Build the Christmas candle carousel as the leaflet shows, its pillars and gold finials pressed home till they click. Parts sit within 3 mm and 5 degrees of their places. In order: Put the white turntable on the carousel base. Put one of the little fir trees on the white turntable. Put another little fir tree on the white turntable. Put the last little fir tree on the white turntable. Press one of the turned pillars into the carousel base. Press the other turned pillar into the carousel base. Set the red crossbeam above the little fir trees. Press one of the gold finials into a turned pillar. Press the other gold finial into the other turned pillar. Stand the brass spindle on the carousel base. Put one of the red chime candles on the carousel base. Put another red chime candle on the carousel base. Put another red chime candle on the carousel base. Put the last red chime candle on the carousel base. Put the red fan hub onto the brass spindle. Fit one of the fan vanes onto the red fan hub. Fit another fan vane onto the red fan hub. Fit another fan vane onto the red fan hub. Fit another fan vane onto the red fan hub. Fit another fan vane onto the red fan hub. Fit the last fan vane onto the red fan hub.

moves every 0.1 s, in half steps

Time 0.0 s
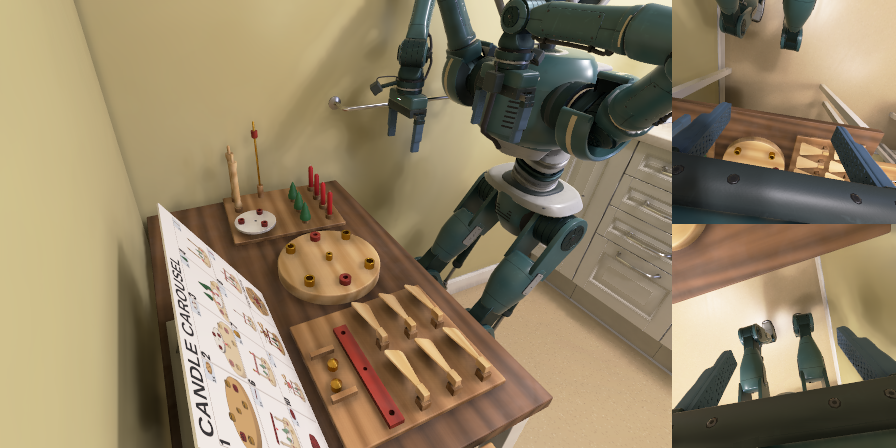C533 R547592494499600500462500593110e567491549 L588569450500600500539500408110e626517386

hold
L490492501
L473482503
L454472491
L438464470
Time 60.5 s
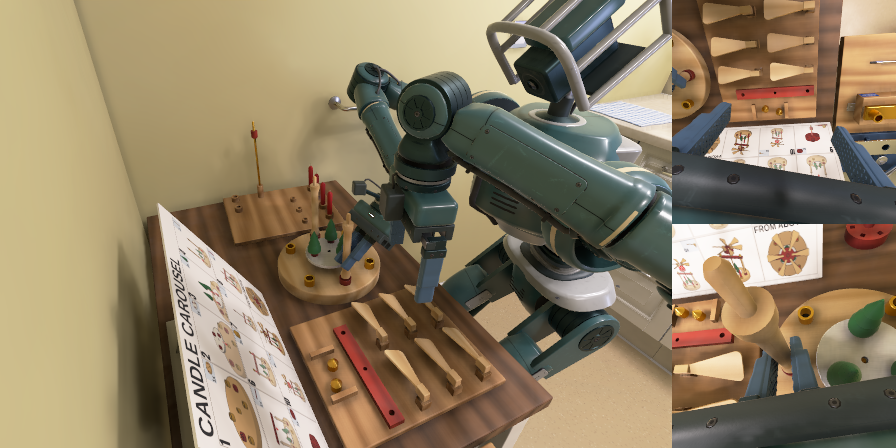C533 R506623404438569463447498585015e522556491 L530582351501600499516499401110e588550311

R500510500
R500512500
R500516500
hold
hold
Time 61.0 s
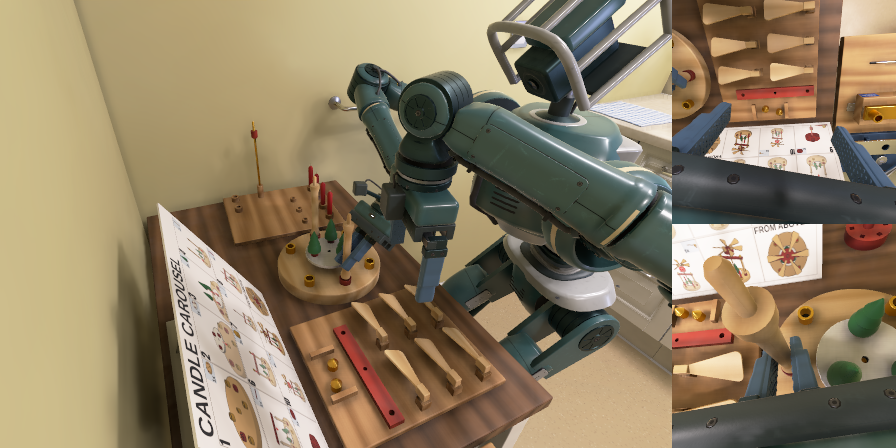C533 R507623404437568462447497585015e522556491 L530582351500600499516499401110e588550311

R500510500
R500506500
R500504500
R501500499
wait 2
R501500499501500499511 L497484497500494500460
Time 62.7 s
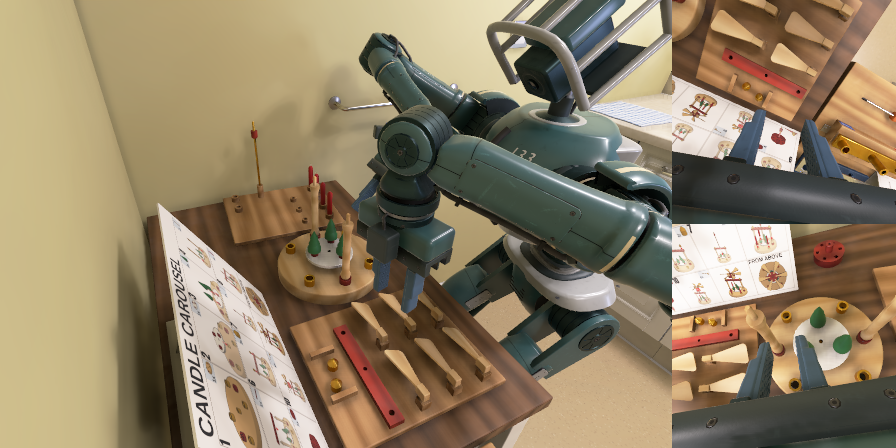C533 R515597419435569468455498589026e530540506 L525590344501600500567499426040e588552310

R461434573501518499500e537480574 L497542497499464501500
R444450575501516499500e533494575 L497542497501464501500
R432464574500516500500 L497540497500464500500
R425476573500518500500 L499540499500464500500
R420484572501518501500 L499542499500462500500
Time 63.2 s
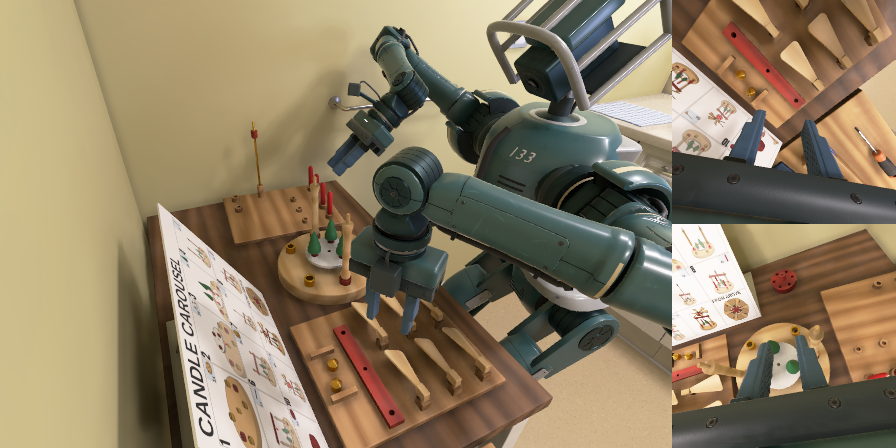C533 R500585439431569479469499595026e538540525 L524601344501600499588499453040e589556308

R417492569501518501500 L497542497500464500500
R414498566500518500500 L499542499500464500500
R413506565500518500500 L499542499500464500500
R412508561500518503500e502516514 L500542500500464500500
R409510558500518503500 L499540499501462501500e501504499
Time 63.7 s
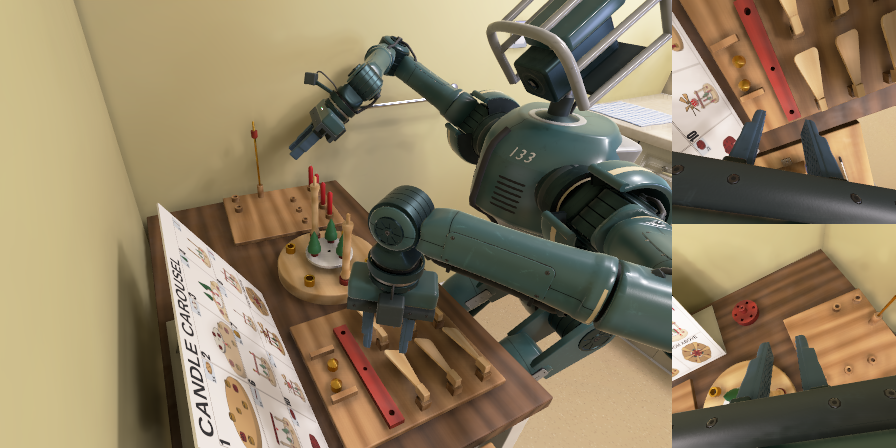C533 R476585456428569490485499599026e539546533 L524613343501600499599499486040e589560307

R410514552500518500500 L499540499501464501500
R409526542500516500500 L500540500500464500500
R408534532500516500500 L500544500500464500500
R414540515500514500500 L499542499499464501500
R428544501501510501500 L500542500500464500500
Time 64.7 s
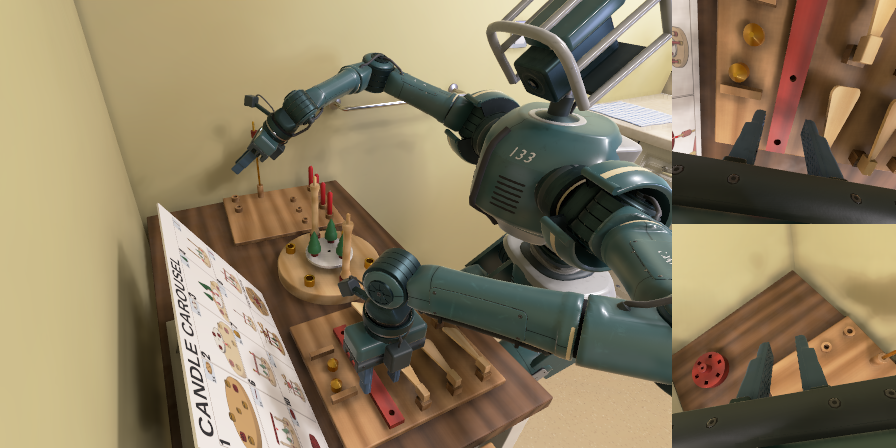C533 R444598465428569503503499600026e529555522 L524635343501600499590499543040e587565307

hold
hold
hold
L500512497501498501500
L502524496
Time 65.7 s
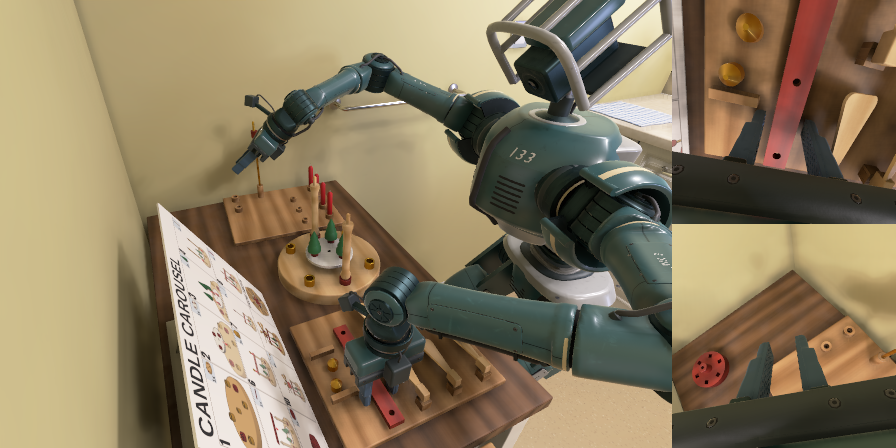C533 R444598465428569503503499600026e529555522 L524641343500600500590500544040e587566307

L501500501500500500480
hold
L500500500
hold
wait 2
L500498500500500500493
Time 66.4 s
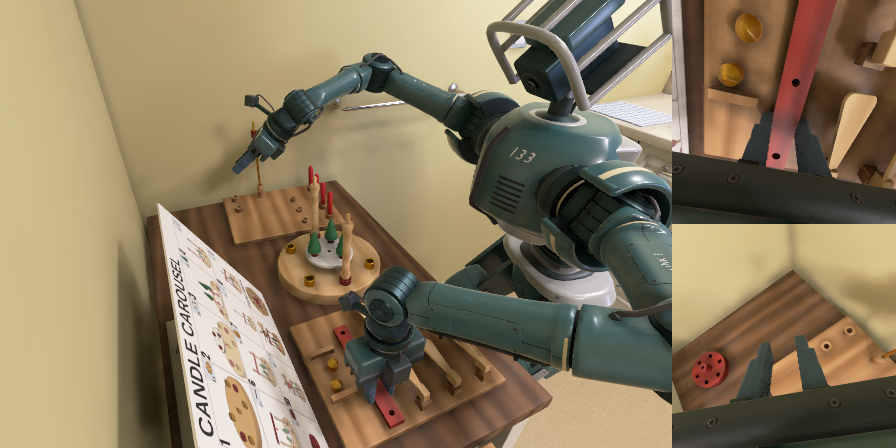C533 R444598465428569503503499600026e529555522 L524641343500600500590500544025e587566307

L497484500
L493468501
L477458507500500500504
L460452515
L451444536
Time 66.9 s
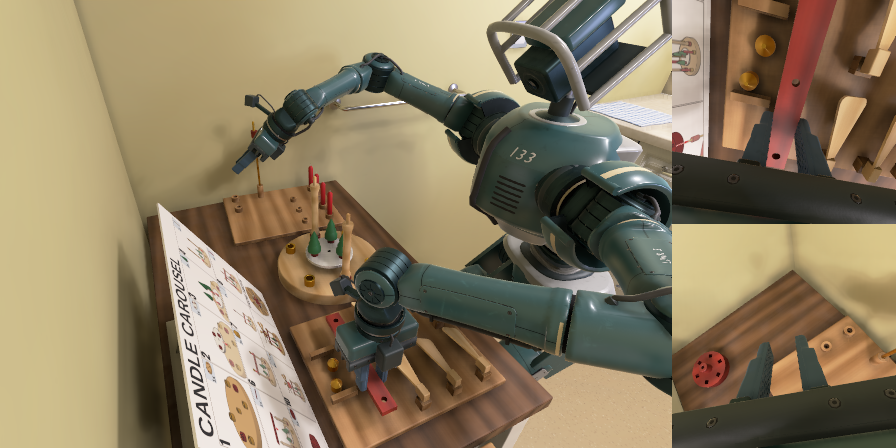C533 R444598465428569503503499600026e529555522 L519633344500600500590500544025e583563308

L452438554
L461434567
L465434575e454458544
L469438579
L475440582
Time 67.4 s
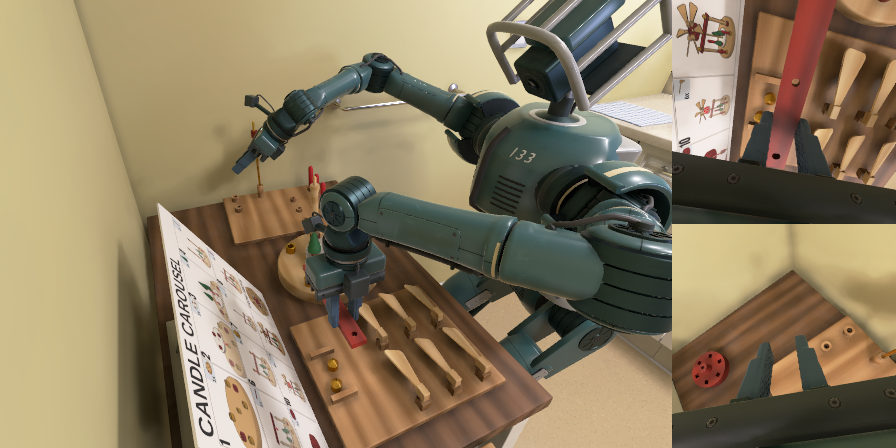C533 R444598465428569503503499600026e529555522 L508616362500600499590500544025e569554320

L479442584
L480444583
L481444584
L484442587e467466565
L487446587e471466569
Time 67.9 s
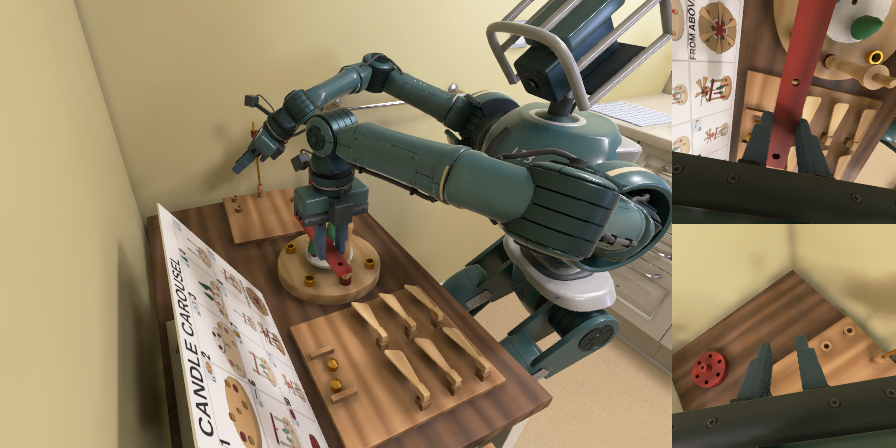C533 R444598465428569503503499600026e529555522 L502600384500600499590500544025e558545336

L488448589e472470571
L495454590e477476570
L504460588501502501500e481478566
R500500500 L517476576
L528492561
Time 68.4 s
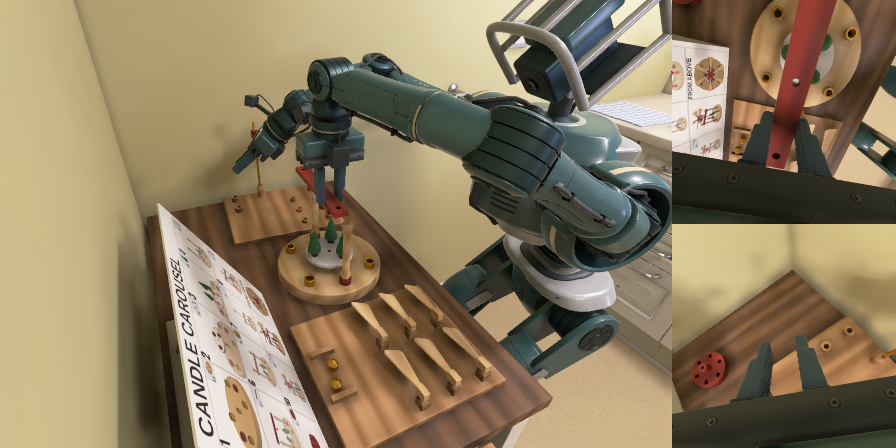C533 R444598465428569503503499600026e529555522 L502588408499600499590501543025e553538353

L526510535
L520520517
L510516505501500499500
hold
L500500500
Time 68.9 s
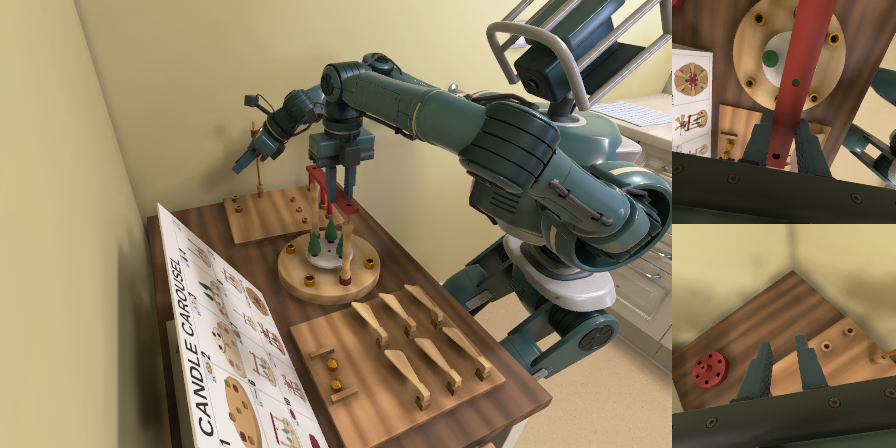C533 R444598465428569503503499600026e529555522 L506591413500600500590501543025e552538354

hold
hold
L500504500
L500508500
L499510499
L500510500
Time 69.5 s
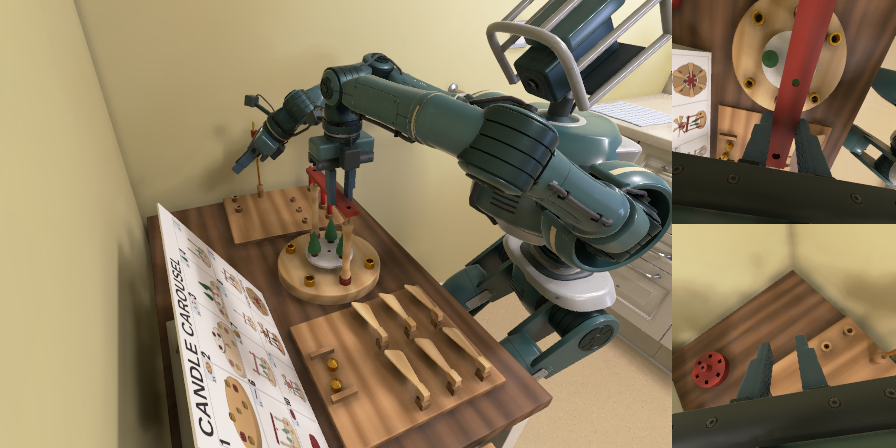C533 R444598465428569503503499600026e529555522 L506593413500600500590500543025e552539354

L500510500
L500508500
L500506500
L500508500
L500510500
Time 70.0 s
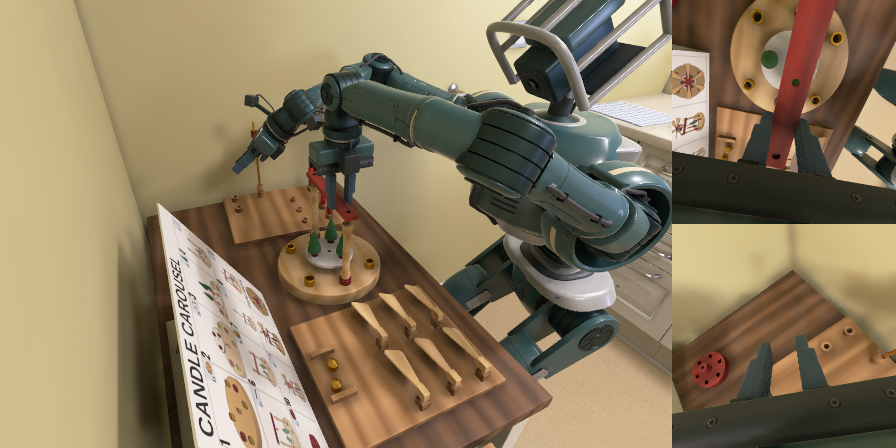C533 R444598465428569503503499600026e529555522 L506595413500600500590501543025e551540354

L500510500
L500510500
L500512500
L500512500
L500510500
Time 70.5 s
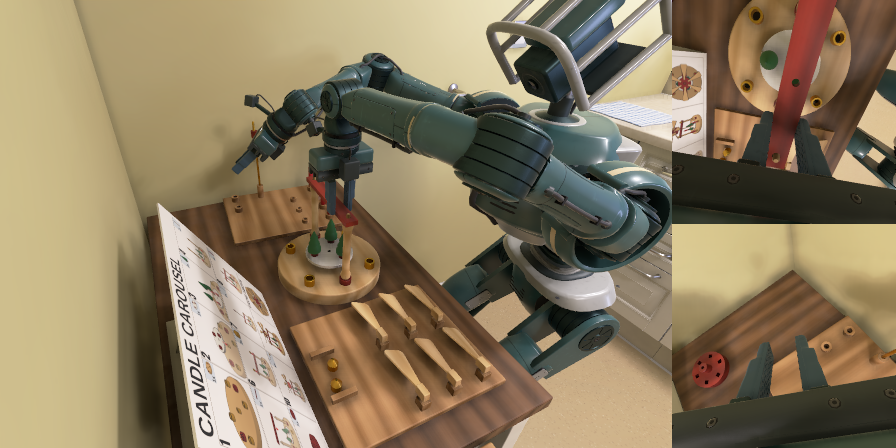C533 R444598465428569503503499600026e529555522 L506598413500600500590500543025e551541353

L501508499
L501506499
hold
hold
L499502501500500500511
hold
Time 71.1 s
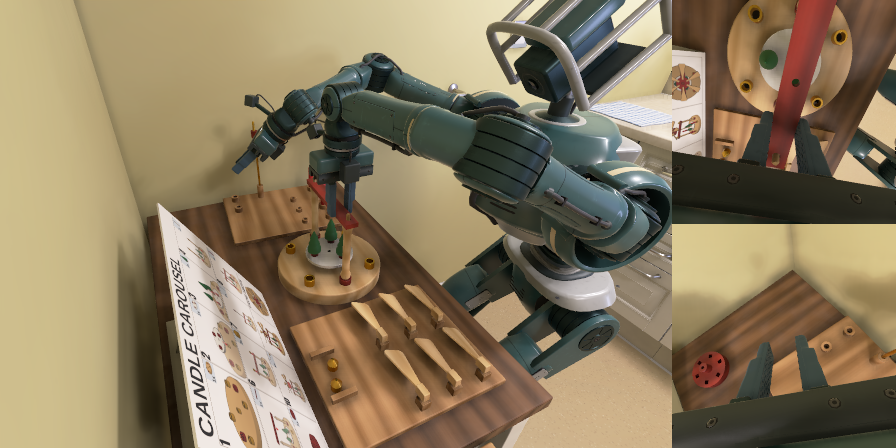C533 R444598465428569503503499600026e529555522 L506599413500600499590501543028e551542353

hold
hold
L499490499
L493472498
L479468492500502500497
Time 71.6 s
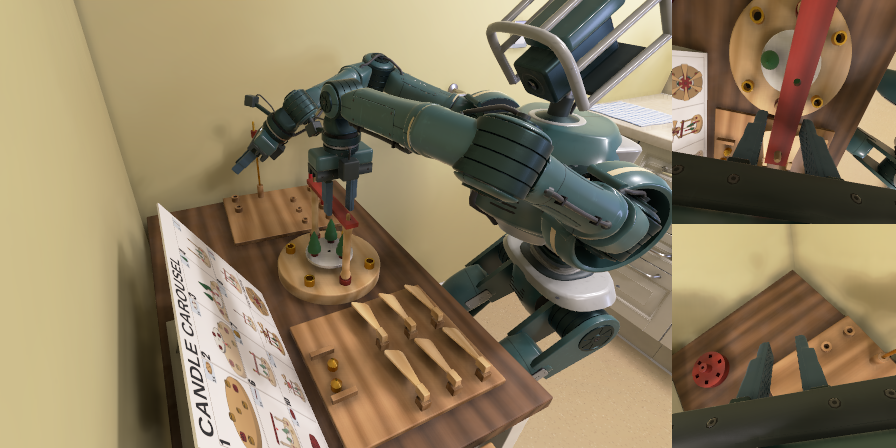C533 R444598465428569503503499600026e529555522 L506597413500600500590501543036e551541353

L461480478
L453500454500506500500
L458522427500508500500e502516469
L470538414500510500500
L481548410500510500500
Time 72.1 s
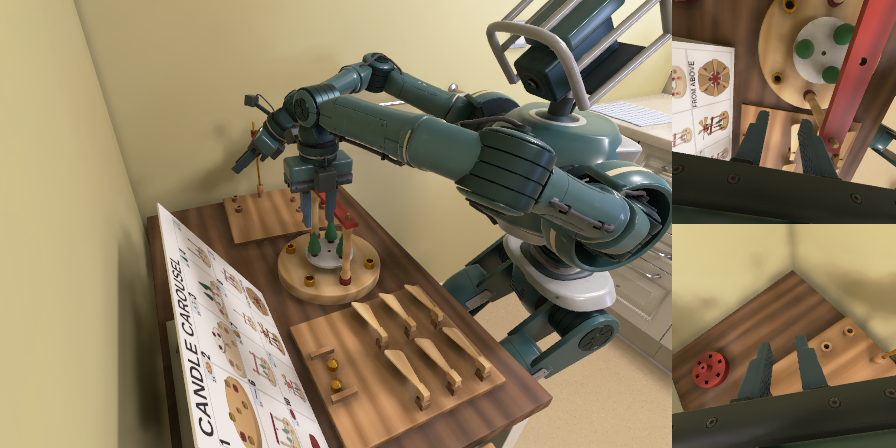C533 R444598465428569503503499600026e529555522 L496598398500600500593500538033e551544348

L488554409500510500500
L493556409500510500500
L498558411499510501500
L502560412497510500500
L507562415499512499500
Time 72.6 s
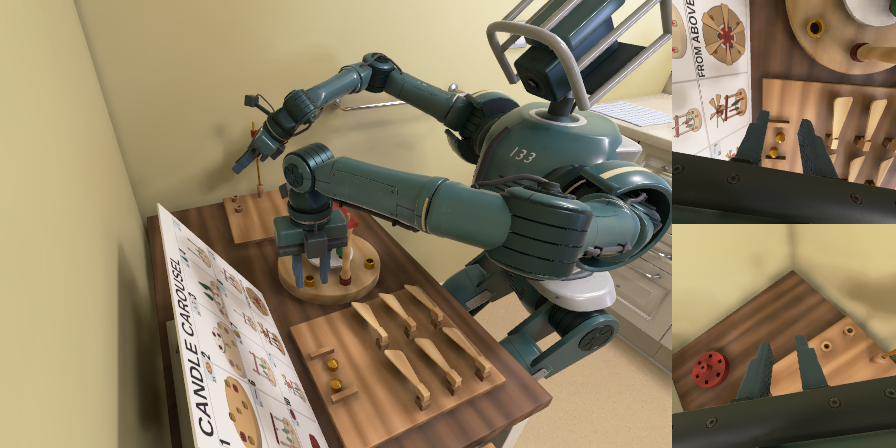C533 R444598465428569503503499600026e529555522 L495614374500600499596500528033e557554332

L511564417500512500500e529528452
L521564425500510500500
L533562438500508500500
L538552455500506500500
L534536475
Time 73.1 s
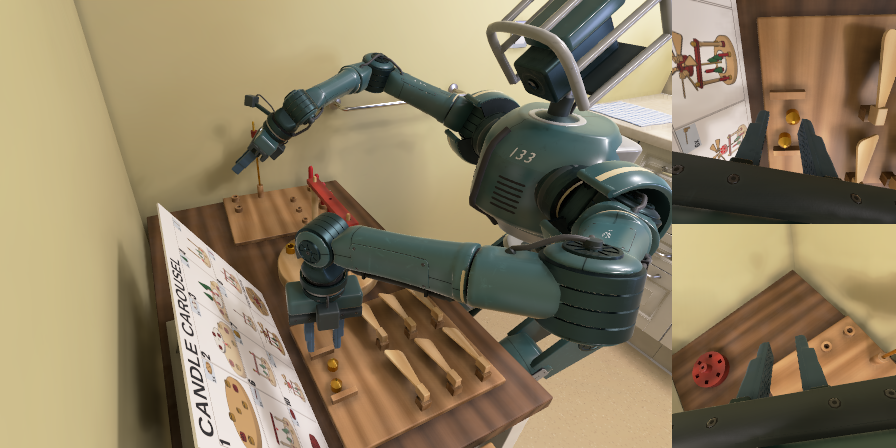C533 R444598464428569503503499600026e529555522 L502631356501600500598500519033e566562320

L525522491
L511510498
hold
hold
L500516500
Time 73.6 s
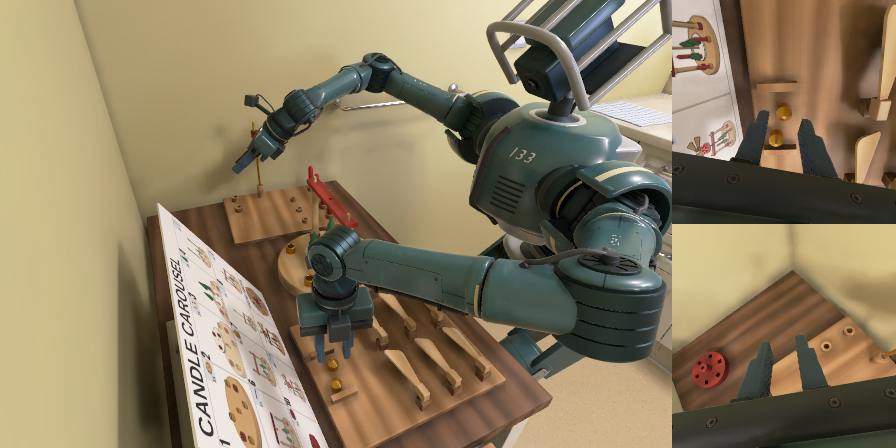C533 R444598465428569503503499600026e529555522 L506634355501600500598500519033e568563318

L500532500
L500536500
L500528500
L500518500
hold
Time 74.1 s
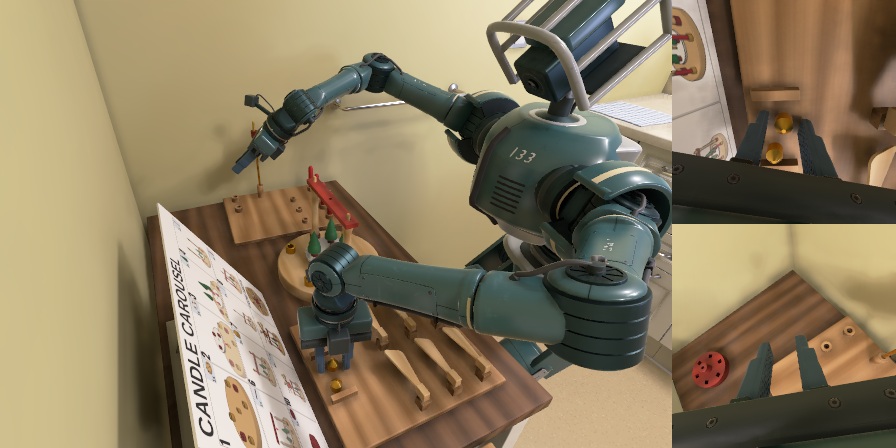C533 R444598465428569503503499600026e529555522 L506641355501600500598499519033e567566318

hold
L500500500499500499467
hold
hold
hold
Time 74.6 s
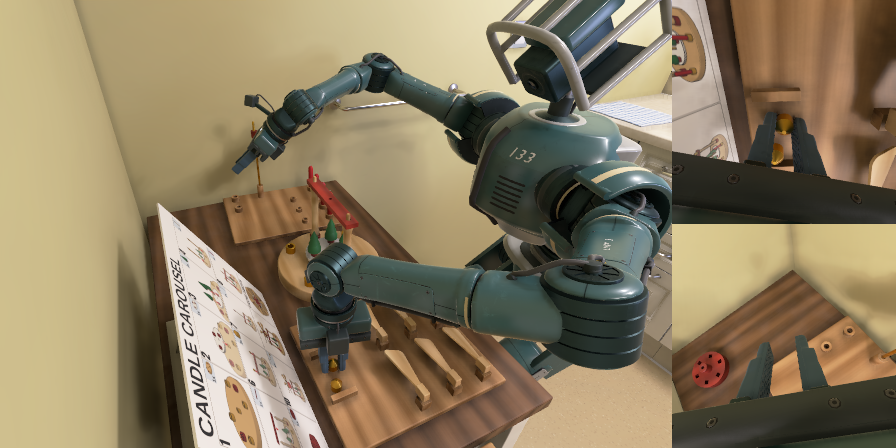C533 R444598465428569503503499600026e529555522 L506641355501600499598499519018e566566318

L500496500
L501482501
L501466504
L502448517500494503500e503470506
L504436534500488500500
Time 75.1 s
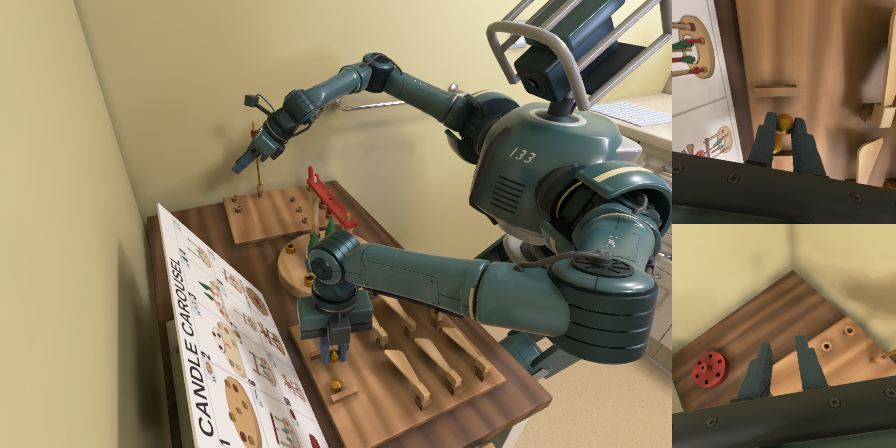C533 R444598464428569503503499600026e529555522 L506634356501600499598500521018e567562318

L506426548500482500500
L507424558500478500500
L508424566500478500500
L509426570500478500500
L509430570500478500500
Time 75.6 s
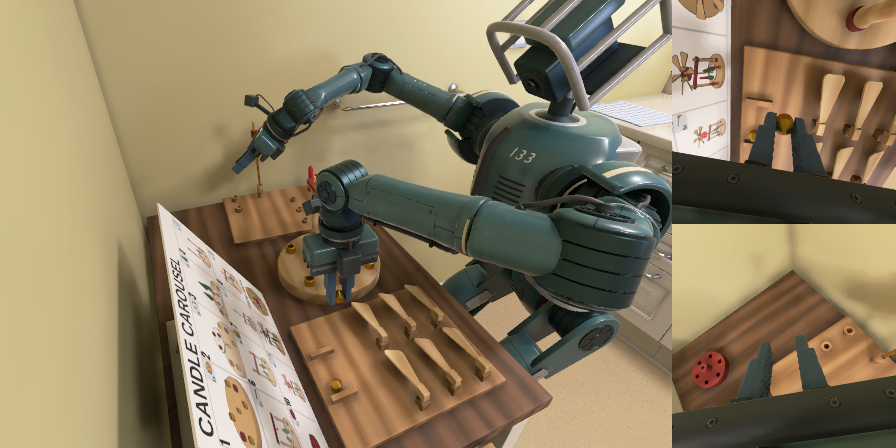C533 R444598465428569503503499600026e529555522 L507614372500600499592500540018e564552325

L509430570501478499500e485454543
L509430570501478499500
L509432573500476500500
L509436573500478500500
L509440573500480500500
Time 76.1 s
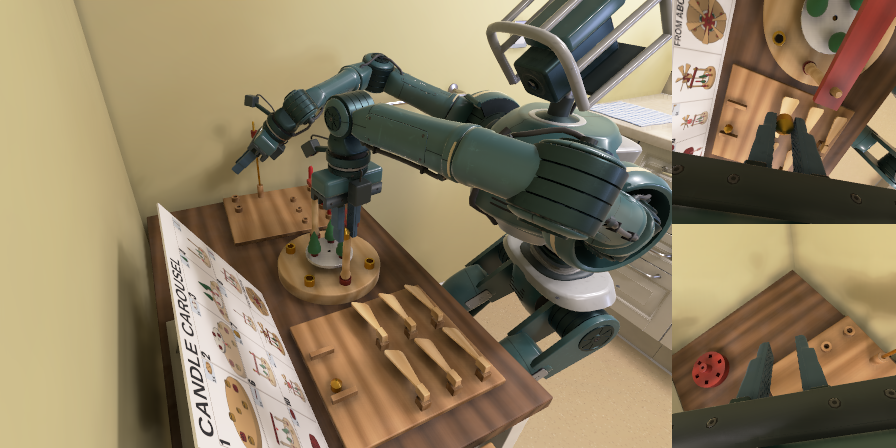C533 R444598465428569503503499600026e529555522 L509595391500600499581500558018e560541337

L508454566500484500500
L508470557500488500500
L505498538
L502518520500498500500
L500518506
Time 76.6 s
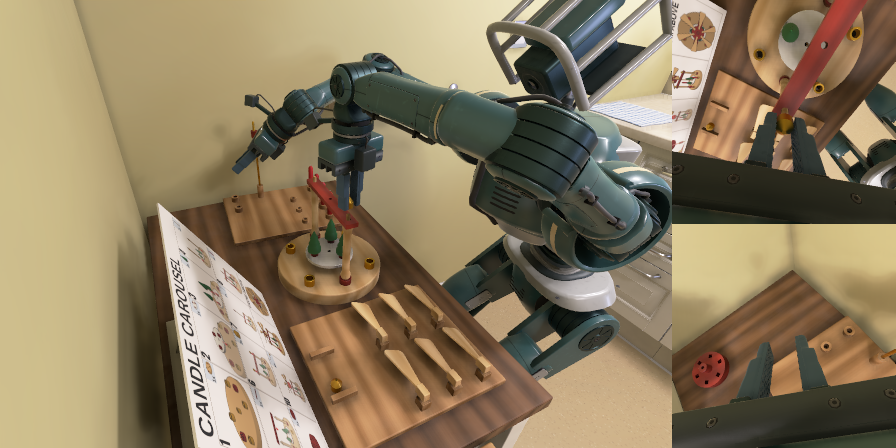C533 R444598465428569503503499600026e529555522 L511590404500600498575501566018e557537347

hold
hold
hold
L501504499
L501508499
L500510497
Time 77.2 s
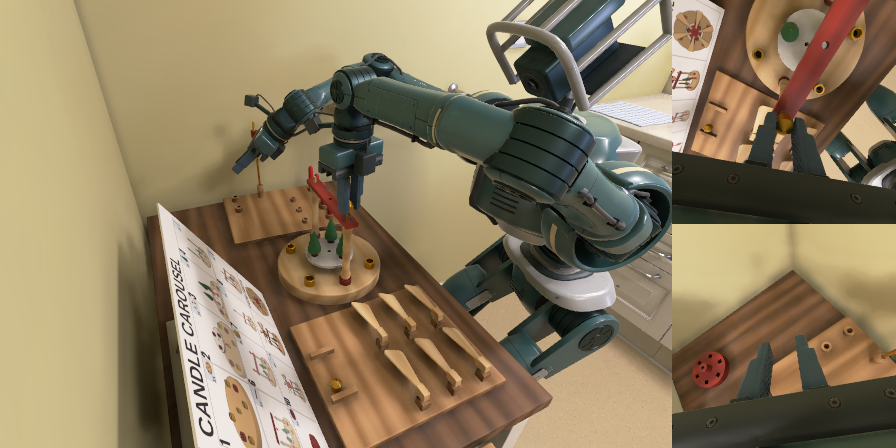C533 R444598465428569503503499600026e529555522 L511592404500600498575501566018e557537346

L499510499
L500508500
L500508500
L501508499
L501508499
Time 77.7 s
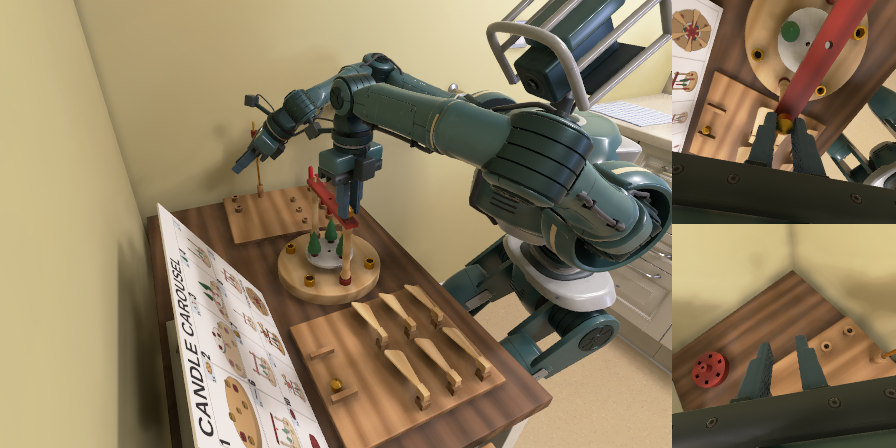C533 R444598465428569503503499600026e529555522 L511594404500600498575501566018e556538346

L500508500
L500508500
L500506500
hold
L500502500
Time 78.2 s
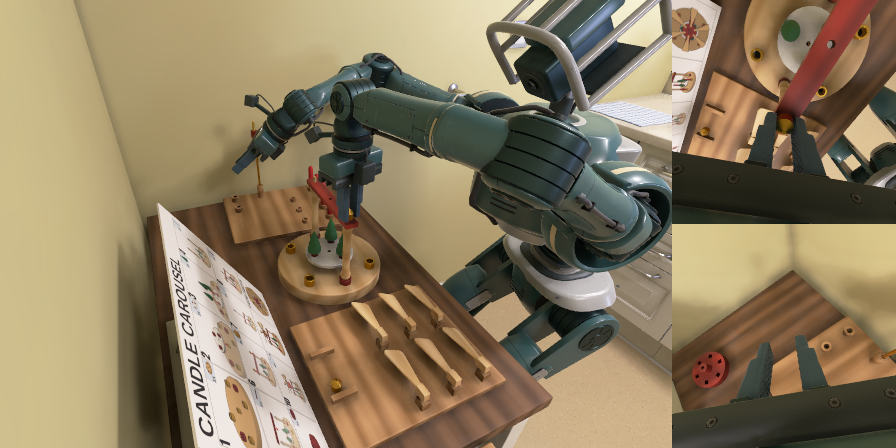C533 R444598465428569503503499600026e529555522 L511596404500600498575501566018e556539345

hold
hold
L500502500
L500506500
L500508500
L500512500
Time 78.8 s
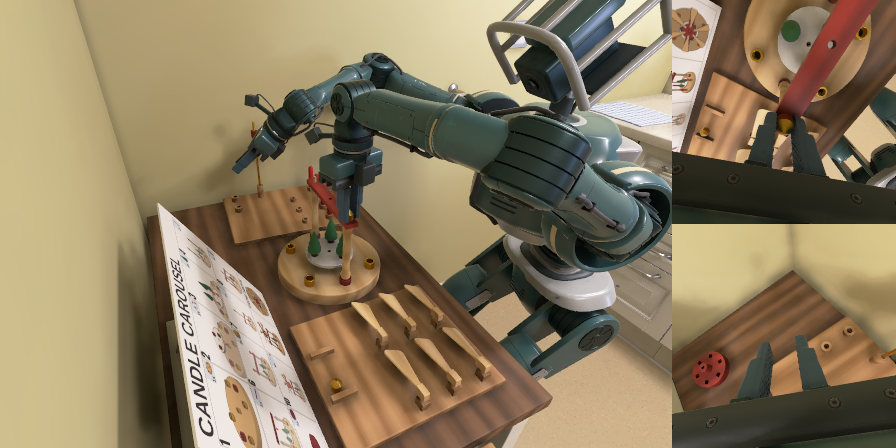C533 R444598465428569503503499600026e529555522 L511596404500600498575501566018e556539345

L500514500
L500516500
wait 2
L500512500
L500508500
L500504500
L500502500
Le503494500
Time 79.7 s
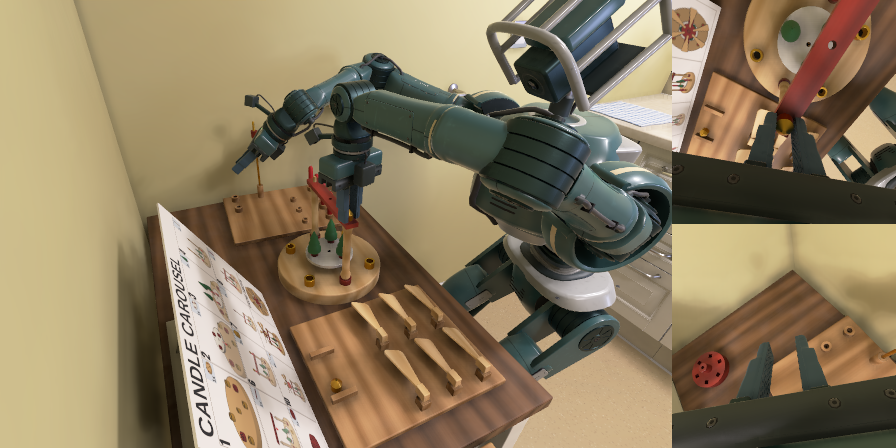C533 R444598465428569503503499600026e529555522 L511597404500600499575501566018e556539345

hold
L500502500500500500500
hold
R501498501500500500508 L500502500500500500511
R511486506499500496500
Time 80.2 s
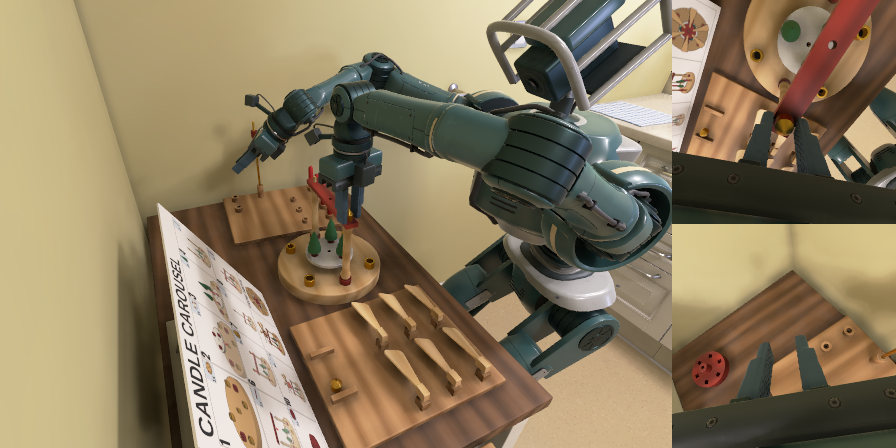C533 R444598465428569503503499600026e529555522 L511597404500600499575501566028e556538346

R520472517499502490500 L500498500
R526458538500504482500 L500478500
R527452559499506472500 L500460497
R519450575498508464500 L500460482
R513452580496508463500 L498476462500502500504
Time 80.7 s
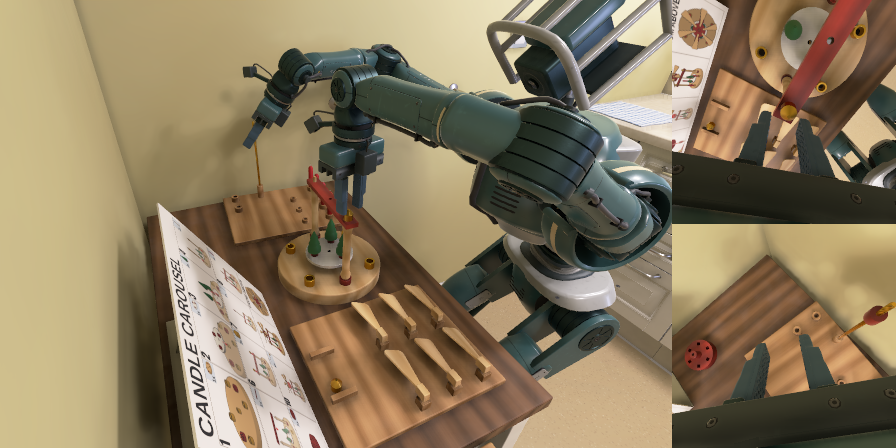C533 R450586479446584505508499600034e533550527 L511590401500600499575501566029e558537345

R508454584496508463500 L493506439501506499500
R508458587498508464500 L491534422500510500500
R504470582497508467500 L492552413500512500500e523530442
R501482572496506471500 L493558412500512500500
R497502554497504481500 L493560412500510500500
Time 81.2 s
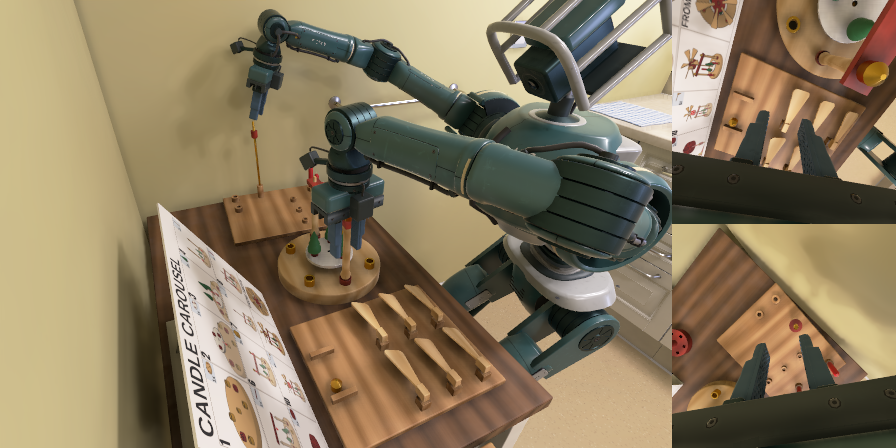C533 R451577500474596503514500599034e532548524 L509601380500600499581500558033e563543331

R494518532500502492500 L493562412500510500500
R495516515 L493566415500512500500
L493566415500512500500
R499500501500502500500 L494568416500512500500
L493568420500512500500e521534470
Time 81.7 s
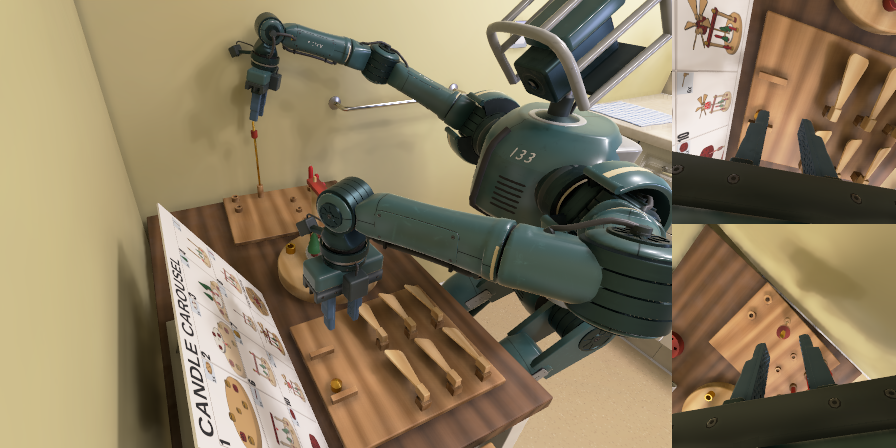C533 R451580503476597504515500599034e532550523 L508619357501600500587499549033e570555318

L494570427500510500500e517530477
L495568440500508500500
L496556460
L500542479500502500500
L500520492
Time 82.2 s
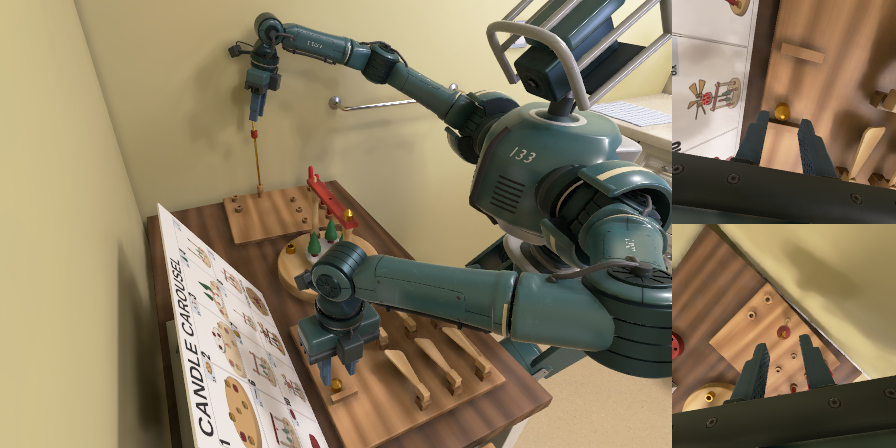C533 R451580503476597504515500599034e531550523 L508634345501600500590499544033e573563314

L499506499
hold
hold
L500514500499500501500
L499530501
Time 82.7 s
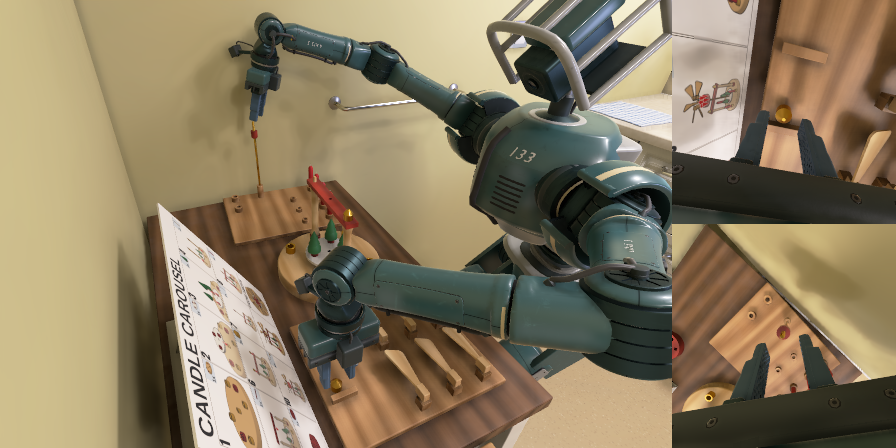C533 R451580503476597504515500599034e531550523 L507636345500600500590500544033e573563314

L499534501497500500500
L500530500
L500518500
hold
hold
L501500499500500500467
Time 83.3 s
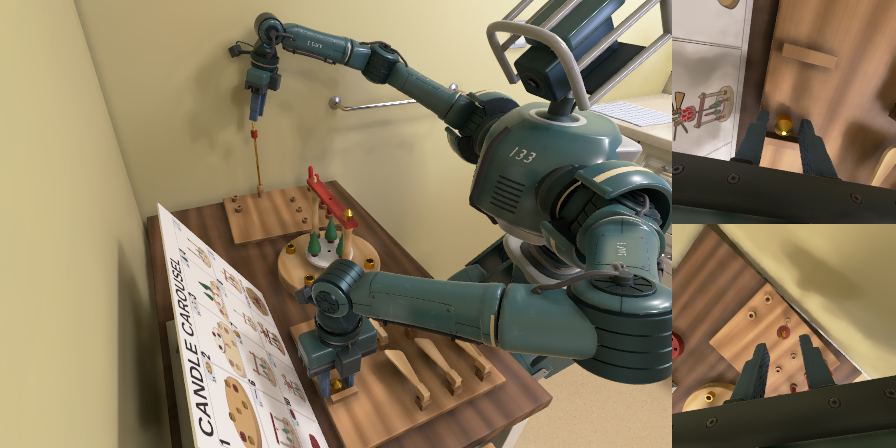C533 R451580503476597504515500599034e531550523 L507641345501600499590500544033e571566314

hold
L500500500
hold
hold
hold
L500498500
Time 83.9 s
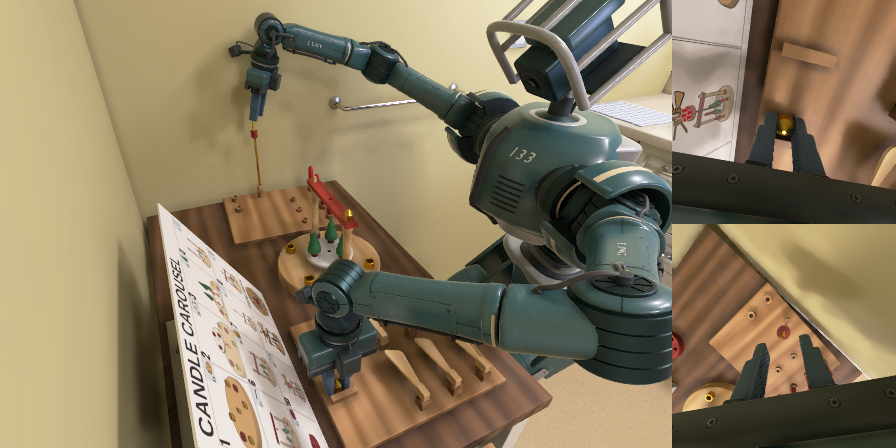C533 R451580503476597504515500599034e531550523 L507641345501600499590500544017e572566314

L493484501
L483468505500498500500
L468454524500494500500
L457446544500488500500
L457442566500484500500e455466549
